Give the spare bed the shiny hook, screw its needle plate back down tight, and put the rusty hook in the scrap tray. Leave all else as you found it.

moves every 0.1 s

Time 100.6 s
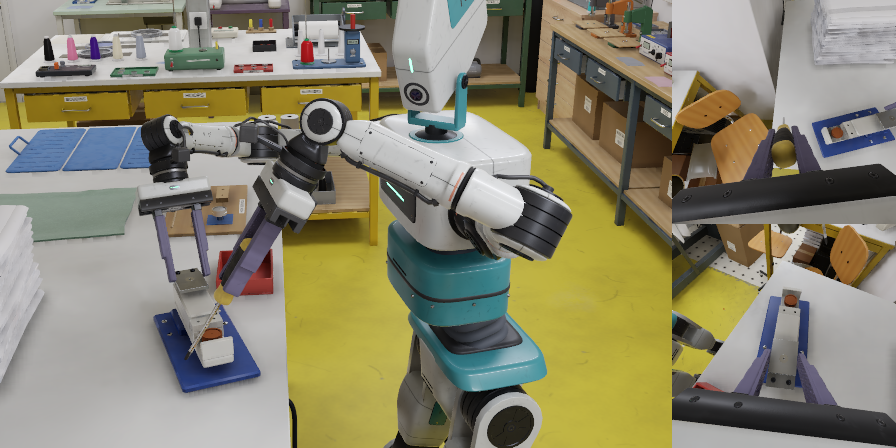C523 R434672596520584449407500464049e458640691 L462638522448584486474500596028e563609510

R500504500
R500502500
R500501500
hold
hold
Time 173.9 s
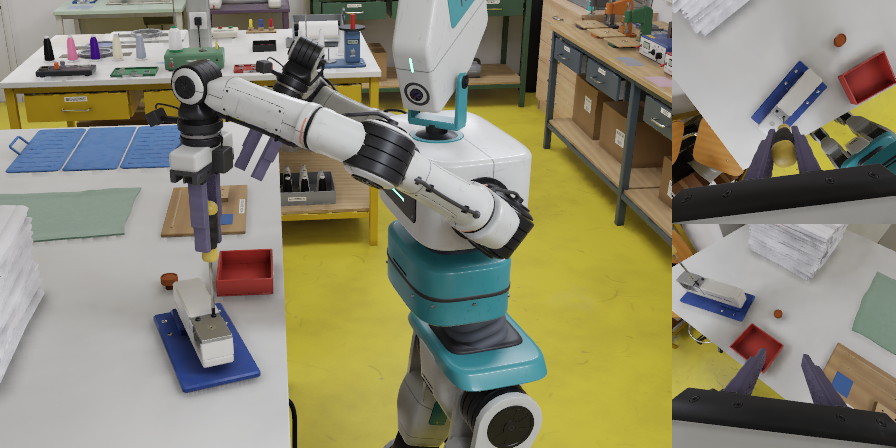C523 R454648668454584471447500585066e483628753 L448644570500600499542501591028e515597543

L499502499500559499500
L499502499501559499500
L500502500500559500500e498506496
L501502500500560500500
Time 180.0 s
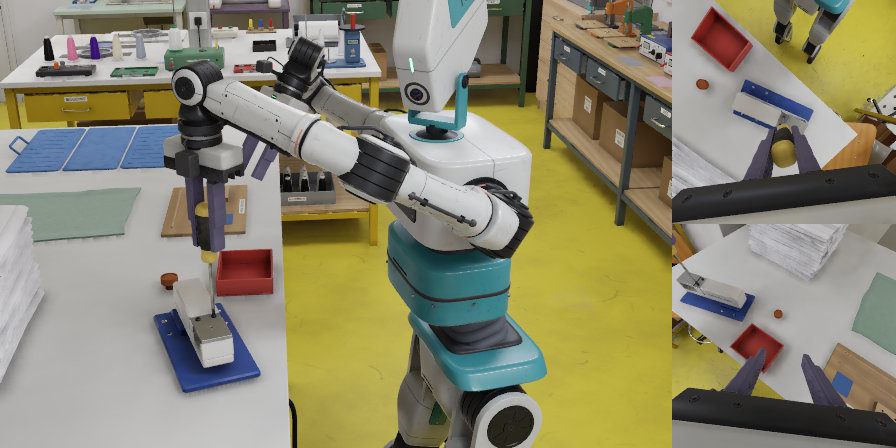C523 R454648668454584471447500585066e483628753 L448645570500600500581500441028e513602541

L500502500500534499500
L500502500500512500500
hold
hold
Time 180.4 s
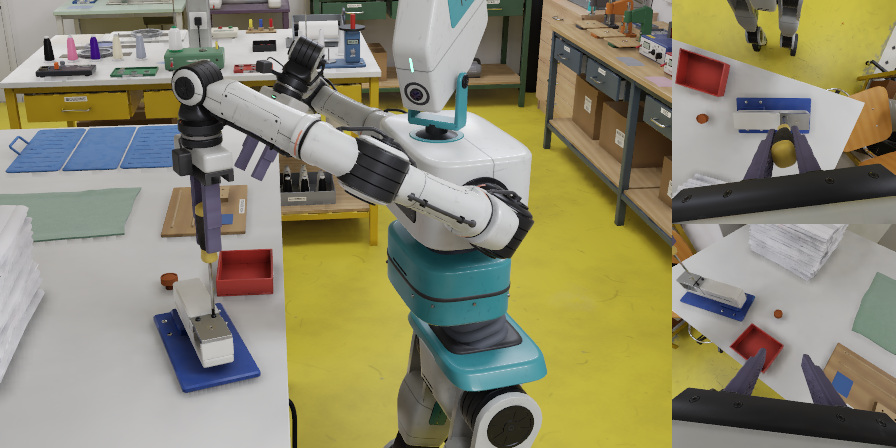C523 R454648668454584471447500585066e483628753 L448645570500600500550500414028e513602541

L500498500500496499500
L500494500500489499500
L500494500500471500500
L500497501500453500500e504492503
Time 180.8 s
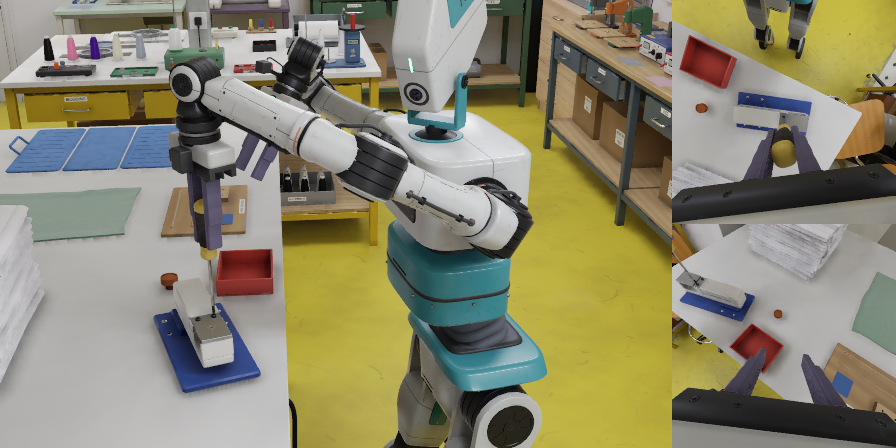C523 R454648668454584471447500585066e483628753 L448643570500600500568500427028e513601542

L500499501500444500500
L499499501500443500500
L499500500500443501500
L500500500501443501500e506492502
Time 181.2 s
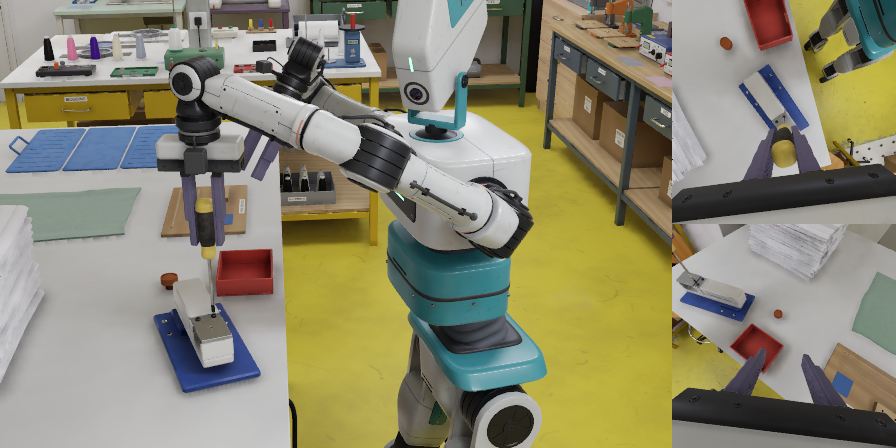C523 R454648668454584471447500585066e483628753 L448643570500600499600500502028e514598543

L500500500501443500500
L500499500500442500500
L499500500500442500500
L500500500500443500500e504491505
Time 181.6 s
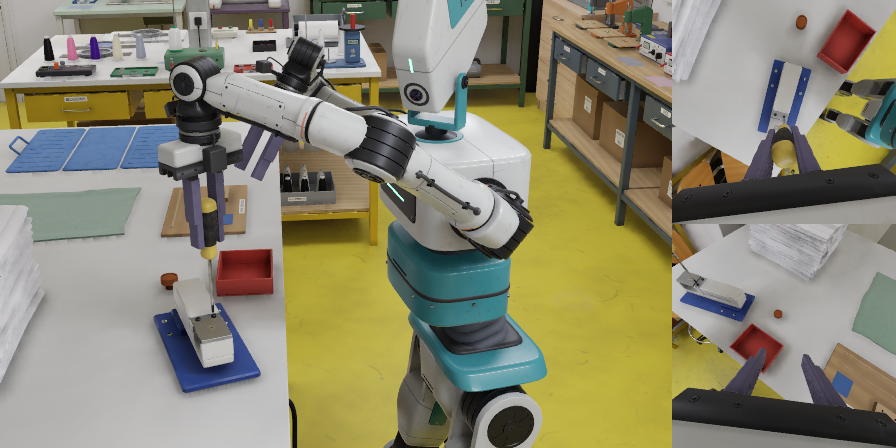C523 R454648668454584471447500585066e483628753 L448643570500600500563500578028e516595545

L500499499500443500500
L500499500500443500500
L500500500500443500500
L500500499500442500500e505490507
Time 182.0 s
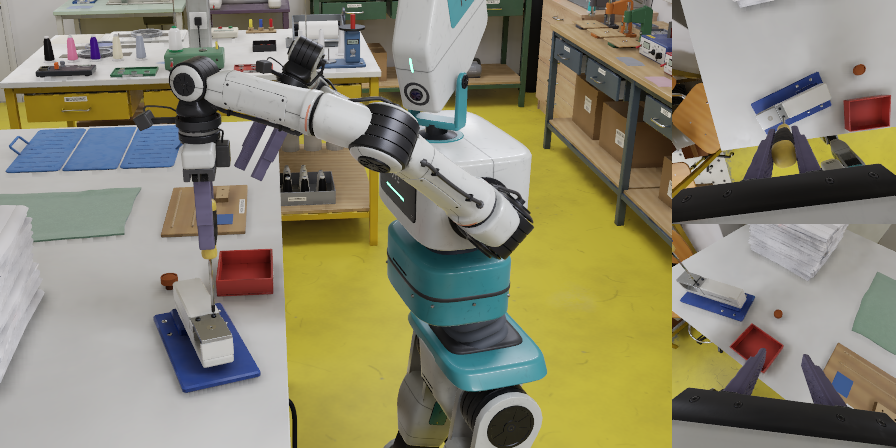C523 R454648668454584471447500585066e483628753 L448643570500600500482500598028e518591547

L500499500500442500500
L500499500500443500500
L500500500500443500500
L500500499500443500500e502497503
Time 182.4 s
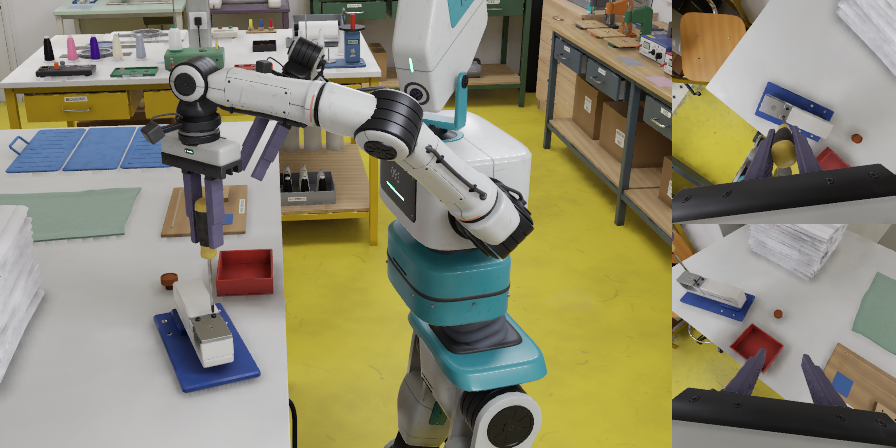C523 R454648668454584471447500585066e483628753 L448643570500600500419500559028e519588550

L501500500500443500500
L501500500500442500500e501499500
L500499500500442500500e499502497
L500501500501447500500
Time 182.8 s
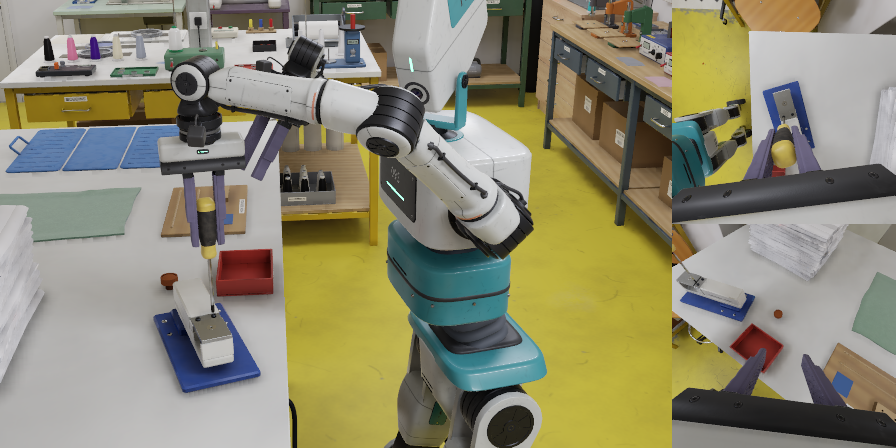C523 R454648668454584471447500585066e483628753 L448643570500600499406500466028e520587550

L500505500501467500500
L501507500500492499500
L500505500500522500500
L500502500500546500500
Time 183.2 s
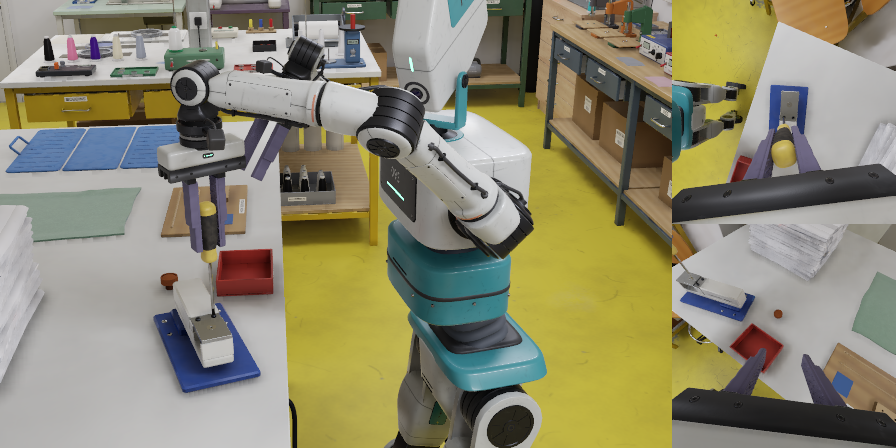C523 R454648668454584471447500585066e483628753 L448645570500600500412500452028e520588549

L500502500500557500500
L499502500500559500500
L499502500500559500500
L499502500500559500500e498506496
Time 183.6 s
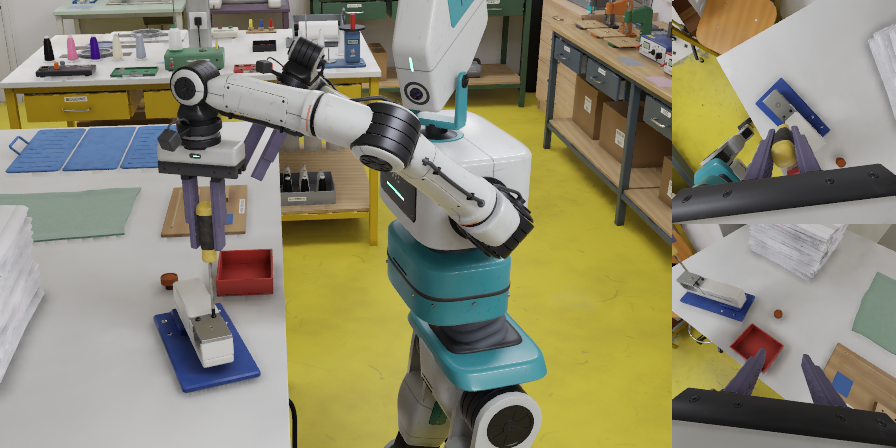C523 R454648668454584471447500585066e483628753 L448645570500600500406500535028e518592546

L500502499500560500500
L500502500500560500500
L499502500500559500500
L499502500500559500500
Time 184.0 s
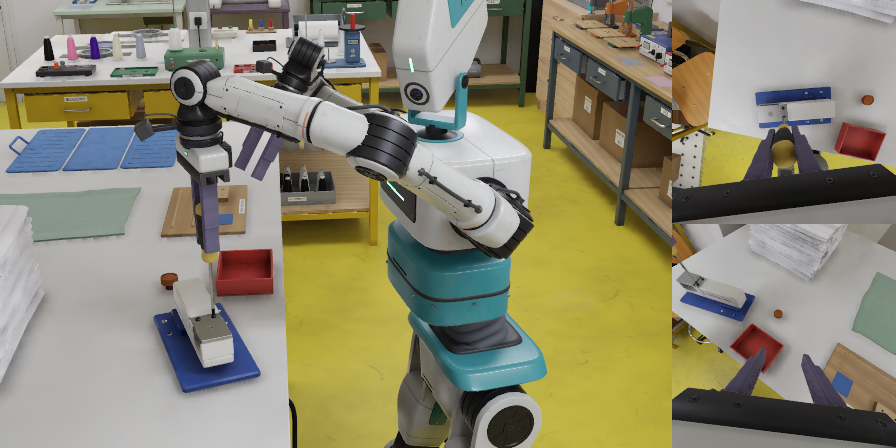C523 R454648668454584471447500585066e483628753 L448645570500600499457501590028e516595544

L500502500500559500500e498507495
L500502500500559500500
L500502500500559500500
L500502499501559500500
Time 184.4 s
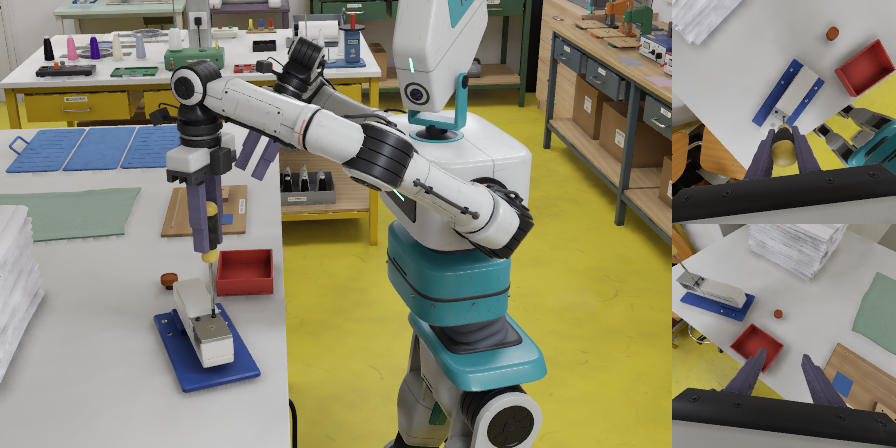C523 R454648668454584471447500585066e483628753 L448645570500600499552501586028e515598543

L500502499501560500500
L500502500500560500500e497506497
L500502500500559500500
L500502500500559500500
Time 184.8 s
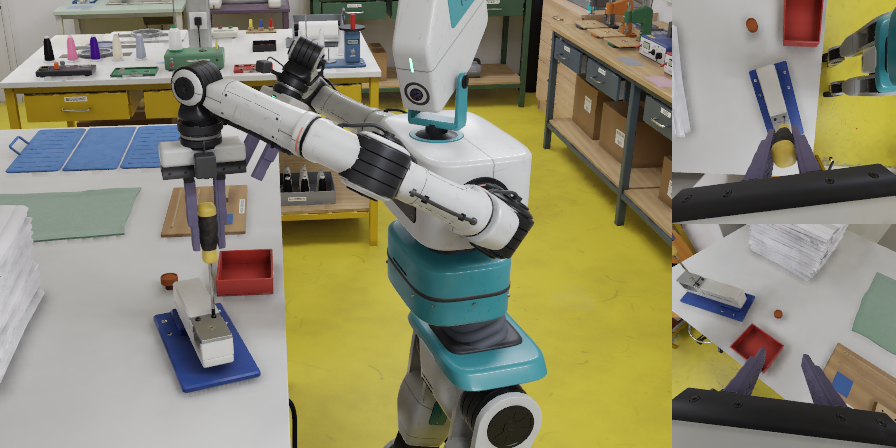C523 R454648668454584471447500585066e483628753 L448645570500600500599500515028e514601541

L500502500500560500500e498503499
L500502500500559500500e501498500
L500502500500559500500
L500502500500556500500
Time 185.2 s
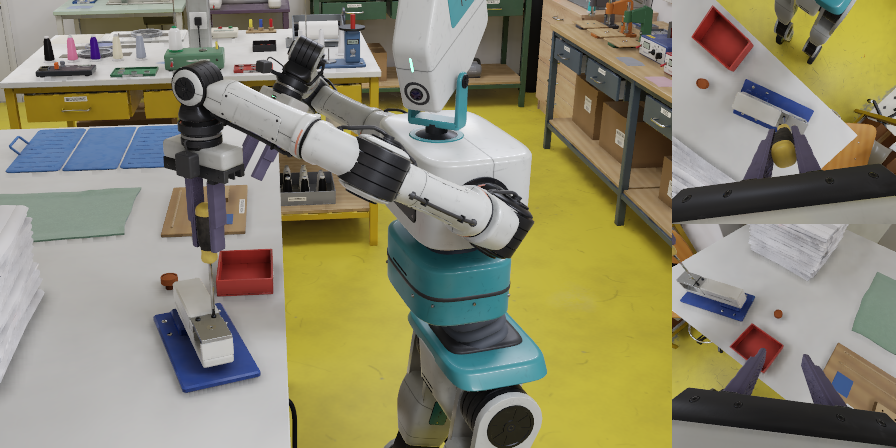C523 R454648668454584471447500585066e483628753 L448645570499600500574500433028e513602541

L500502500500535499500
L500502500500513499500
hold
hold
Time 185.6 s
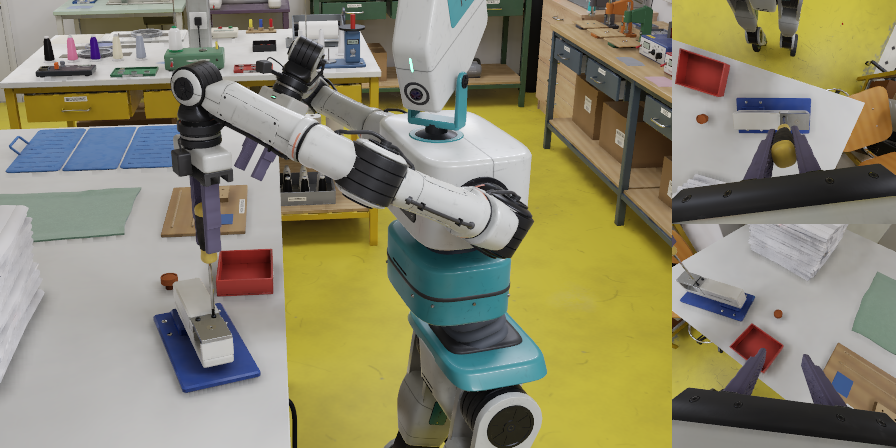C523 R454648668454584471447500585066e483628753 L448645570500600500550500414028e512603540

L500498500500496500500e502495502
L500494500500489500500e504489505
L500494500500471500500e505487506
L500497501500453500500e504490505
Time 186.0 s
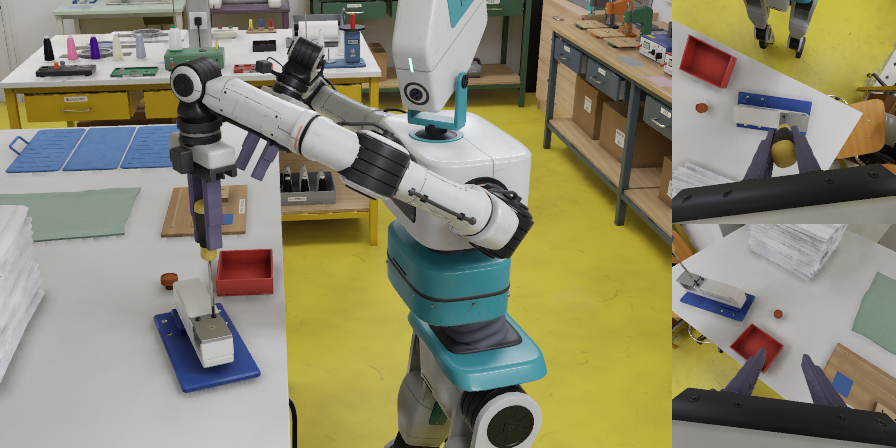C523 R454648668454584471447500585066e483628753 L448643570500600500568500427028e514599542

L500499501501444500500
L500500500501443500500
L500500500500443500500e504492504
L499500500500443500500
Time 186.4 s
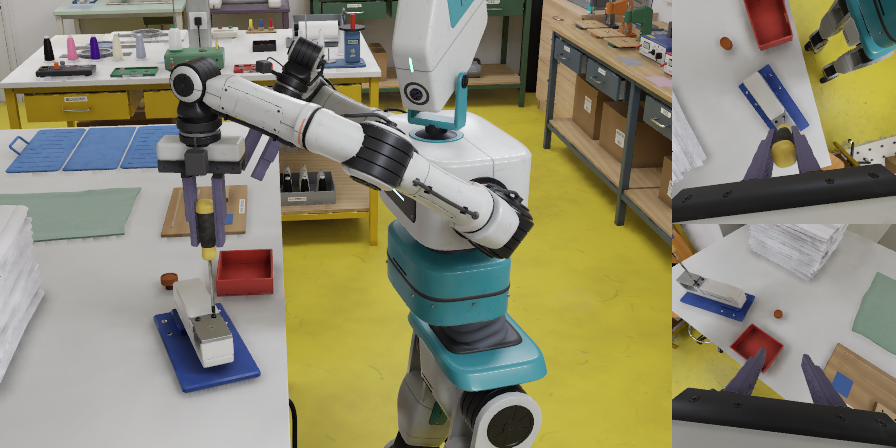C523 R454648668454584471447500585066e483628753 L448643570500600500600500492028e515596544

L499499500500443500500
L500500500500443500500
L500499500500442500500e506490506
L500499500500442501500
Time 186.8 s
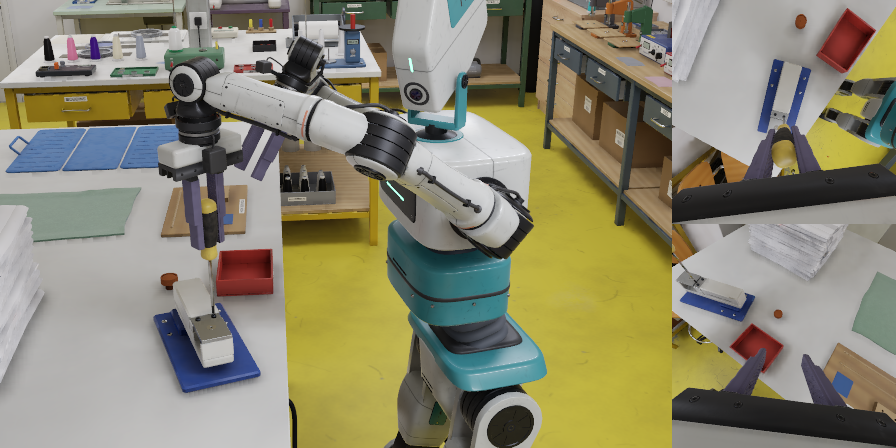C523 R454648668454584471447500585066e483628753 L448643570501600500563500578028e517593546

L499499500500443501500
L500500500501443500500
L500500499501443500500
L500500499500443500500
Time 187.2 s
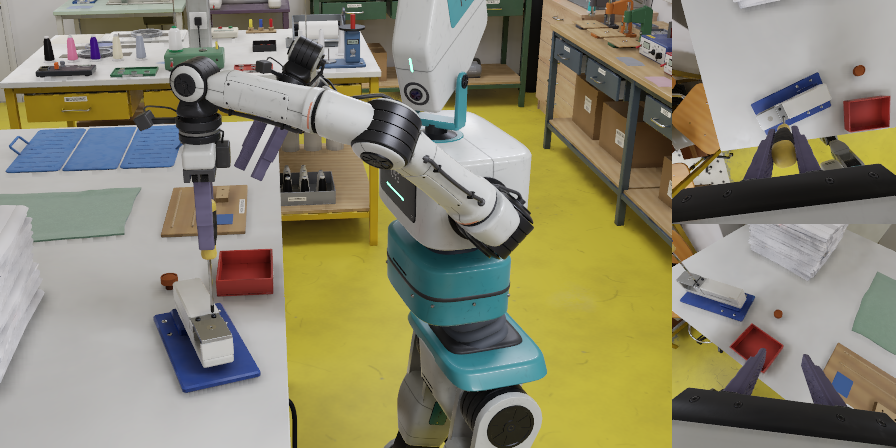C523 R454648668454584471447500585066e483628753 L448643570500600500482500598028e518590547

L500500500500442500500
L500499500500442500500
L501500500500443499500
L500500500500443500500e500499502
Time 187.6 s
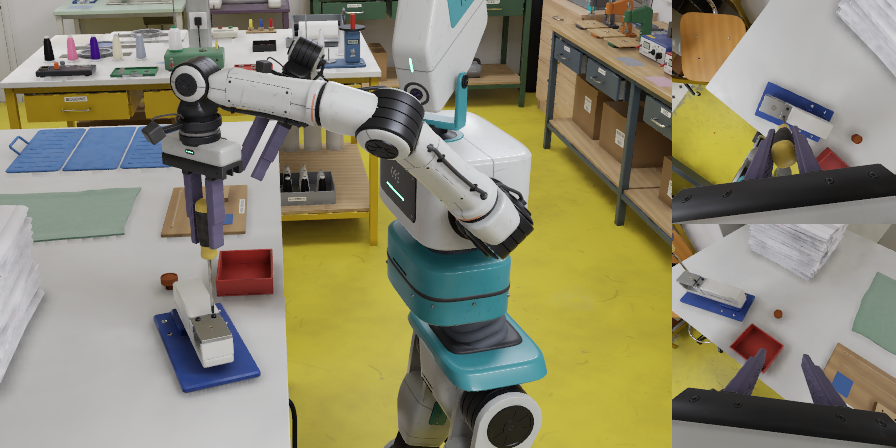C523 R454648668454584471447500585066e483628753 L448643570500600500413500549028e520587550

L500500500500443500500
L501500499501443500500e499500499
L501499500501442500500
L501501500500446499500e500501499
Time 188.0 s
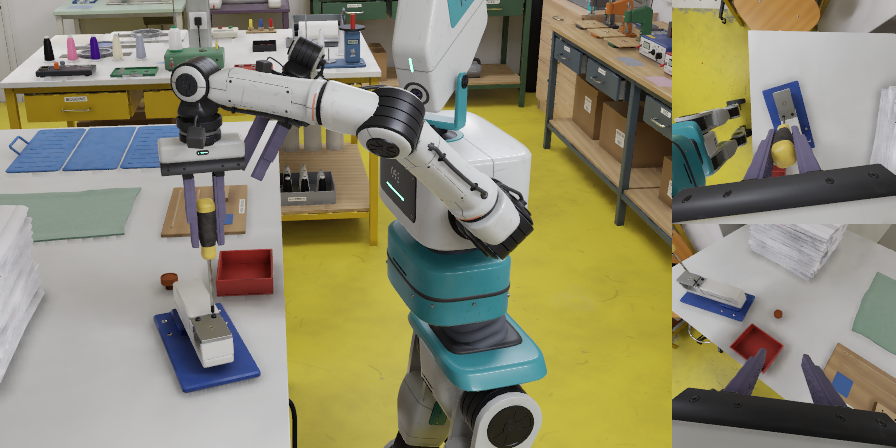C523 R454648668454584471447500585066e483628753 L448643569500600500406500466028e520587550

L500504501500467499500
L500507500500492500500
L500505499500522500500
L500502499500545500500
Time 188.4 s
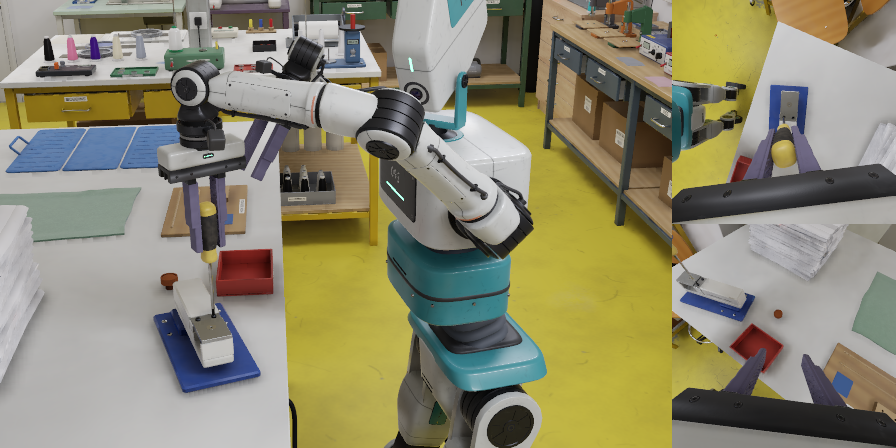C523 R454648668454584471447500585066e483628753 L448645570500600500416500445028e519588549

L500502500500555500500
L500502500500557500500
L499502500500558500500e497507495
L499502500500558500500
